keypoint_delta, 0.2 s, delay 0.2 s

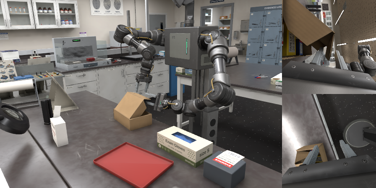R -14 425 1566, -25 97 6, 84 19 51, 70. L 19 417 1343, -87 -16 46, 25 -96 15, 38. Base. Camera 582, -1 28 96, 100 4 0

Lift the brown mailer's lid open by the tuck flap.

R499500500 L500500500489537494509464506 B500500500
